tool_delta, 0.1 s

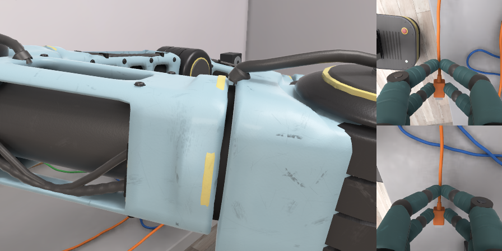R -12 328 647, 0 100 0, -72 0 69, 0, tips 19 -4 131, 19 8 132, -19 12 131, -19 -13 131. L -10 308 495, 0 100 0, -66 0 76, 0, tips 19 7 132, 19 -7 132, -19 -13 131, -19 13 131. Base. Camera 369, 0 32 95, 100 0 0

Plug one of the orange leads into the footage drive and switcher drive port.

R500500476500500500500t500534472i500455456m500456461r500545462 L500500500t500464472i500547454m500544461r500454461 B500500500
